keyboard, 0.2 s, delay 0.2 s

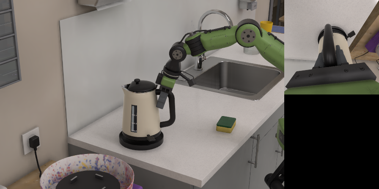R 70 729 1703, -28 96 6, -18 1 -98, 28. Camera 900, 0 38 93, 100 1 0

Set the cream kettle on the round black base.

> d1 f10 x28
